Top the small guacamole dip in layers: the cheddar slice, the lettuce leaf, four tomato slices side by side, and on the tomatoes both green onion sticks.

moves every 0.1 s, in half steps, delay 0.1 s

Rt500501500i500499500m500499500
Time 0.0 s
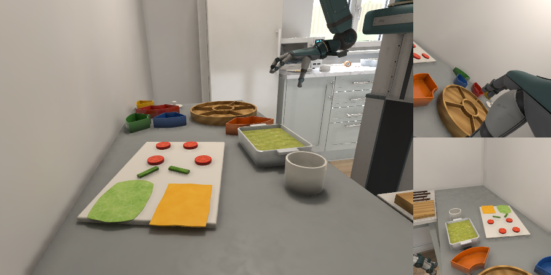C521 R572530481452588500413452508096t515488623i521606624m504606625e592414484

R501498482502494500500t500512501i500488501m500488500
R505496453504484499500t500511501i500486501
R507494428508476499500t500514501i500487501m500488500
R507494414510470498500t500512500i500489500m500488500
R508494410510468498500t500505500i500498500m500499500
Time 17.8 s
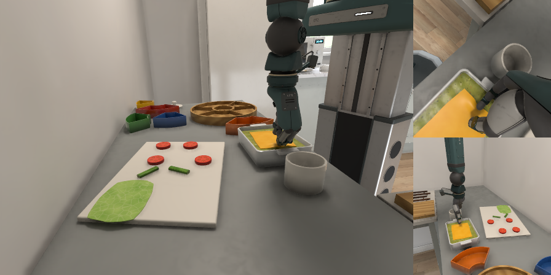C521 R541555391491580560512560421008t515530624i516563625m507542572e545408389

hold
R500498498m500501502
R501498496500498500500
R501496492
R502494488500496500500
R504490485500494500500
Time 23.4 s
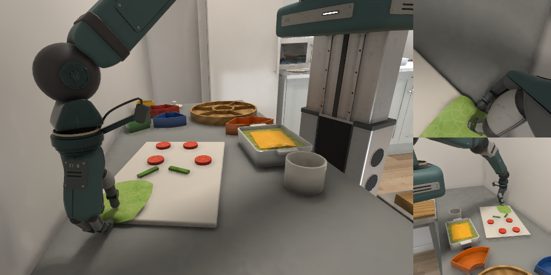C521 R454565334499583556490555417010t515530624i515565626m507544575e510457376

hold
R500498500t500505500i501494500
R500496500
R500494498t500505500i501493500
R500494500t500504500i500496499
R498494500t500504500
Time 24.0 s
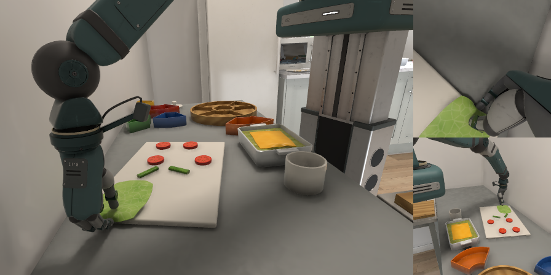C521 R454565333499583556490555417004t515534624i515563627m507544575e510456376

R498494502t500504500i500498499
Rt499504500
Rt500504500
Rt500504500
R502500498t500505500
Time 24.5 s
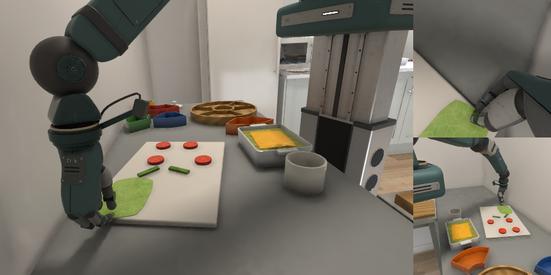C521 R453564333499583556490555417000t515540624i516560626m507544575e510455376

Ri500499500
Rt500503499i501495499m500500498
R500486502t500499500i501495500m499500500
R499468506t500499500i501495500
R500448512i500495500m500500501
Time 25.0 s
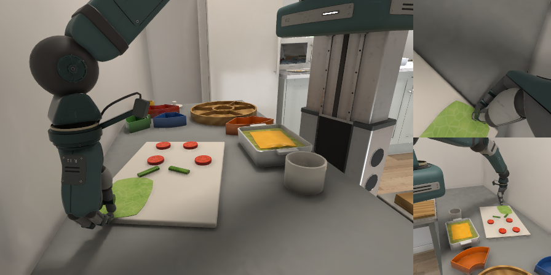C521 R454563333499583556491555417000t515544624i516557625m506544574e510454376

R503432520500502500500i500494500
R504416526500504500500t500504499i500496499m500500499
R507406531t500505498i501495498m500500497
R512404537
R519404542502498498500t500504499i500498499m500500497
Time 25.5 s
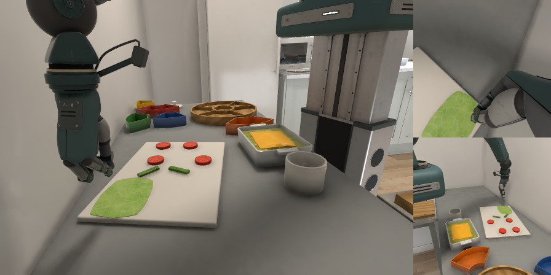C521 R454543339499583555489555417000t515541625i516552626m506544573e510431378

R528416552502496498500t500502499i500501500m500499500
R536434565504492497500i500501500m500500501
R548460578504490497500m500500502
R555484585503488495500m500500502
R558498588505486495500
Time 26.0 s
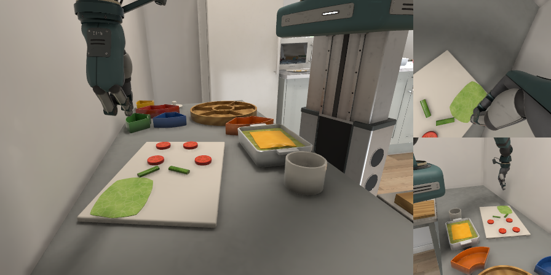C521 R463524355497583556494556417000t515539625i517551625m506544572e517405388

R558500588505486495500m500500501
R558500588503488495500i500501500
R557500584503488495500
R553500579503490495500
R545500570503492495500
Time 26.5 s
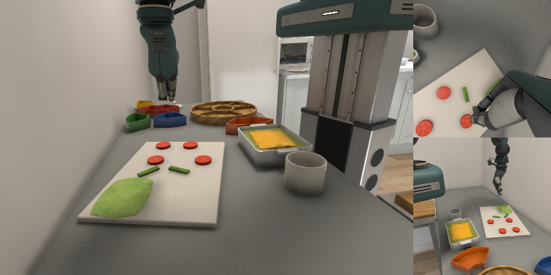C521 R479523379492581558506559419000t515539625i517551625m506543574e522392397

R537502559
R532500548502496498500
R526500538502496498500
R518500528
R508500515
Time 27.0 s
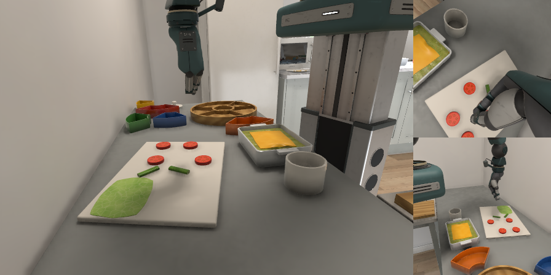C521 R489523394491580559511560421000t515539625i517551625m506543574e525386404

R503500504
Rt500503499
hold
hold
hold
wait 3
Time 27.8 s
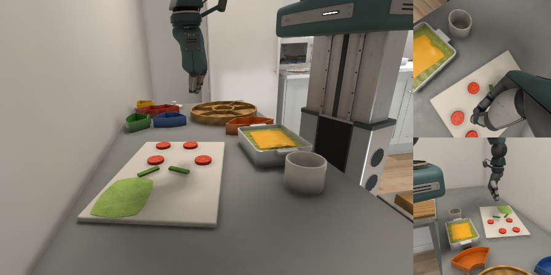C521 R490523396491580559512560421000t515539625i517551625m506543574e525386405

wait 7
R487512480500502500500t500502499i500503500
R469524456498504502500t500497500i499509502
R454534434499506504500t500491500i499513501
R448540423497510505500t500489499i498514500
R445544419497512505500i499510499
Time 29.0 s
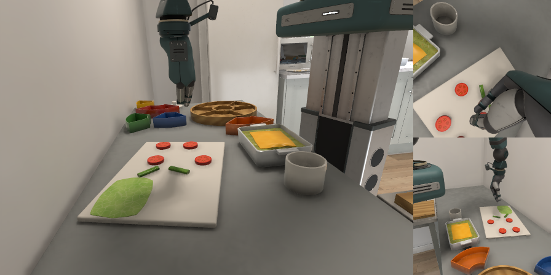C521 R482529385492580559508560420002t515534625i516558627m506543574e521392400

R445544419497512505500i499505499
R443544420497512505500t500499500
R443544420497512505500
R445546419497512505500
R447546421497512505500
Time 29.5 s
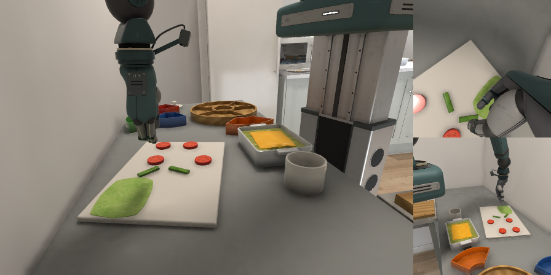C521 R467541363497582558496558418011t515528624i515565625m506544574e513410388

R451546431497512505500
R456546438496510503500
R464546449496508503500
R472546460498506502500
R482542474
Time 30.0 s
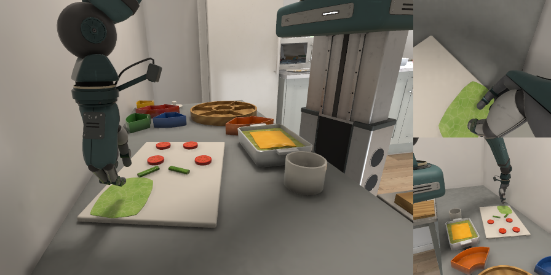C521 R456554346501583556488556418011t515528624i515565625m506544574e509433380

R490538485t501501500
R495530493498500502500
R499522496
R500512500
hold
